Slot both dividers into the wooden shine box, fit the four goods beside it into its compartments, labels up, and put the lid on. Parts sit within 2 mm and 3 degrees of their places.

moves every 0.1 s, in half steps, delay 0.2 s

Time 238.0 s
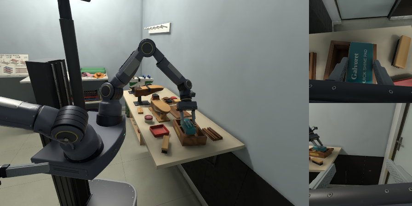C524 R448567304595507530531484406110e352544350 L554610441509580441401500485055e491511477

L500528502
L498522502500502500510
L500510502500500500509
L500502502
hold
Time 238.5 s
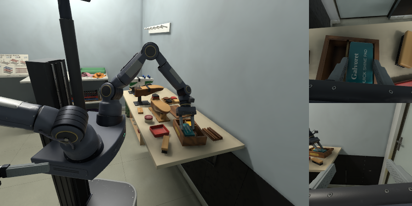C524 R449567304595507530531484406110e352544350 L554618441508580440401499486055e496515477

hold
L500496502
L500494502
hold
hold
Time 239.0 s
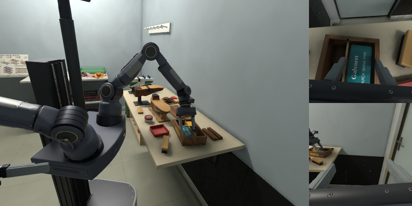C524 R448567304595507530531484406110e352544350 L554619441508580441401499485064e496515478

hold
L498474500e487488493
L491452496500502500495e473476492
L462450477502512498500e459466489
L432466456506520499491
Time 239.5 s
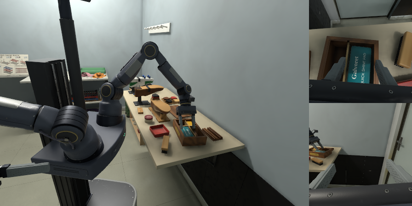C524 R449567304595507530531484406110e352544350 L554617441508580441401499485064e495514477

L411482439506524499500
L407492437506524499500
L402496433506524499500
L407500437506522501500
L426512445506518501500
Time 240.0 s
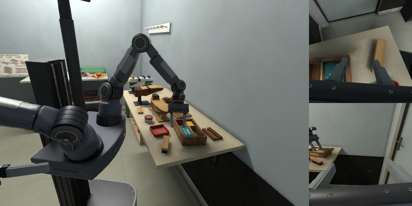C524 R448567304595507530531484406110e352544350 L535609428499583444400501504055e483505474

L452522457504514501500e496500471
L475520474
L492510490
hold
L500500502
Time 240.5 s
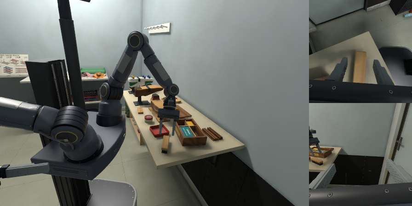C524 R448567304595507530531484406110e352544350 L521612416492585448401500516055e479503468

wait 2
L496520489
L493540476
L492554470
L494550470
L495540476
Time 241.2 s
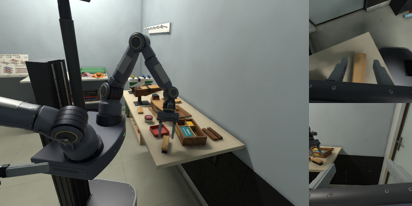C524 R448567304595507530531484406110e352544350 L520615415491585448401500516055e482505466

L497526485
L497512493
L498504498
hold
L500498502500500500466
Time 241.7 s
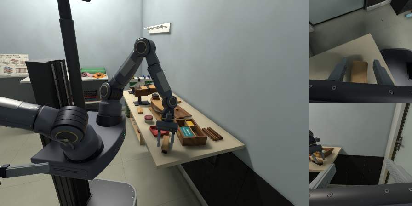C524 R448567304595507530531484406110e352544350 L519626408491585448401500516055e489510462

hold
hold
hold
hold
hold
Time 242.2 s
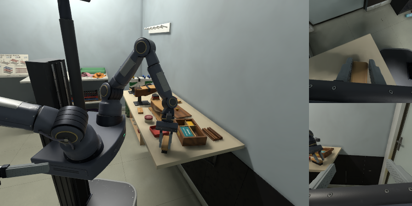C524 R448567304595507530531484406110e352544350 L519626408491585448401500516035e489510462

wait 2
L500478502
L502456502e467476499
L507438506498498500500e458468505
L516428510496494499500
L538430523494490499500
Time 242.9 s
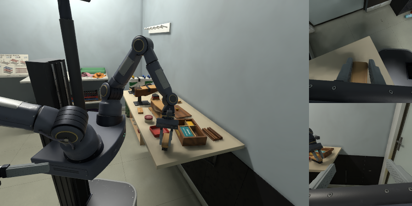C524 R449567304595507530531484406110e352544350 L519622408491585448401500516034e486508462

L562438534494488499500
L579452542492486500500
L588464546492486500500
L590478546492486500500e530520511
L594486549492486500500
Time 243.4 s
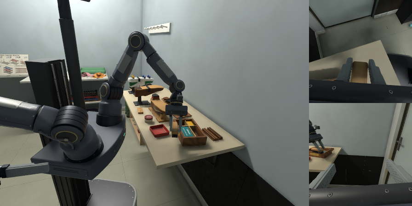C524 R448567304595507530531484406110e352544350 L533604415498582442400501505034e480503468

L594490549492486500500
L592492549492486498500
L592492549492486498500
L586494546492486500500
L566510535494488501500
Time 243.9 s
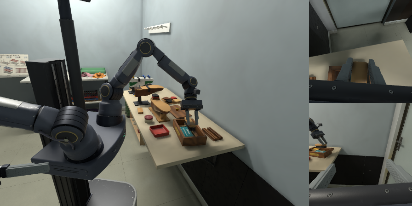C524 R448567304595507530531484406110e352544350 L558601427505577437400501493034e490510472

L540526521496492499500e533530501
L516522510496496499500e519518496
L505510505e507508497
L500502502e500502500
hold
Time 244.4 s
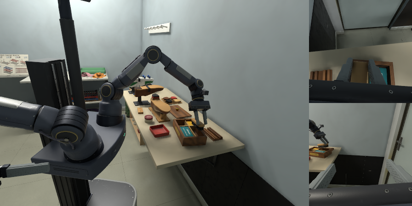C524 R449567304595507530531484406110e352544350 L571604433509574434401500486034e499518474

hold
L498500502
L498502502
L496510499502500500500
L497522495
L497534497
L498540500
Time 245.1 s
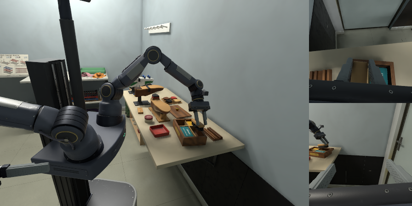C524 R449567304595507530531484406110e352544350 L570606433509575434401500486034e500519473

L500540502
L500538502
L499530504
L499522506500500500510
L497510503500500500509
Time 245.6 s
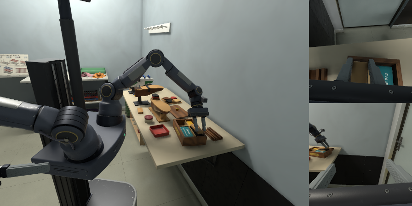C524 R449567304595507530531484406110e352544350 L570616433509575434401500486034e504523473

hold
hold
hold
L500496500
L500494500
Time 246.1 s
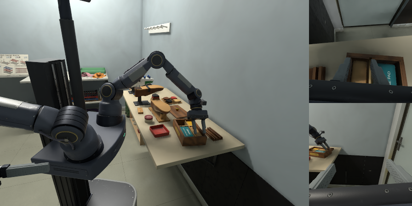C524 R449567304595507530531484406110e352545350 L570619433509575434401500486043e505525474

L500494502
hold
L498498502
hold
L498494502
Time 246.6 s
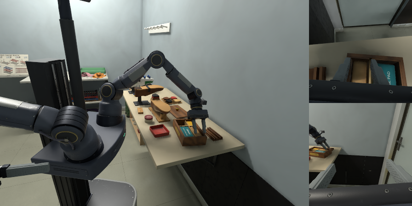C524 R449567304595507530531484406110e352545350 L570618433509575434401500486043e505524474

L498476502
L495458503502500500506
L479456514514500501500
L459468528526500502516e453450471
L438482540534500501500
L426496547536502504509
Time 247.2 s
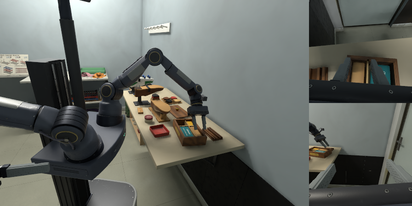C524 R449567304595507530531484406110e352545350 L570612433509576435401500486043e501520473

L421500552538502504500
L421502552538502504510
L419500552538502504500e438464466
L419500552538502504500e439468462
L419500554540502505500e439472462
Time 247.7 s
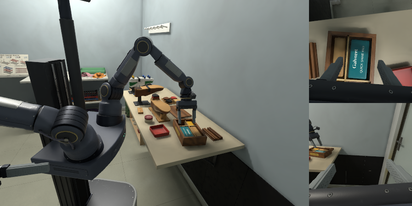C524 R449567304595507530531484406110e352544350 L552610445507592462401502487074e485507467

L421500554540502505500e441478460
L421498552538502504500e442482458
L419498552538502504500e440486456
L419498552538500506500e443492453
L419498554539500507500
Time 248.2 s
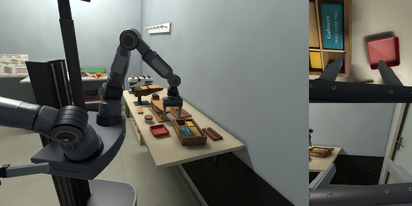C524 R448567304595507530531484406110e352544350 L532610458503600495401503489078e469500457

L421496554539502507500
L421494554539502507500
L419494552538502506500e442514436
L424498549536502506500
L443510547530500504500
